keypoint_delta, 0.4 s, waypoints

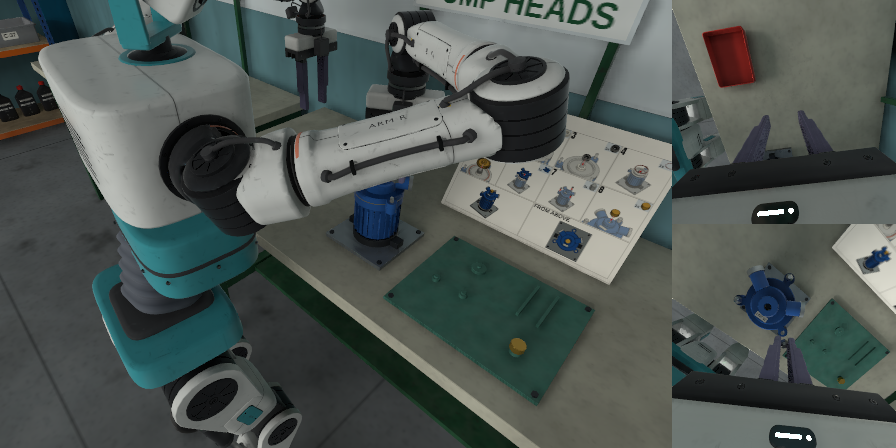R 123 418 676, 0 100 0, 97 0 -26, 12. L -54 406 1017, 0 100 0, 71 0 71, 52. Base. Camera 625, 1 63 78, 100 -1 0

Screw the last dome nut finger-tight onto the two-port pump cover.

R498513504511499496488499504 L500500500 B500500500
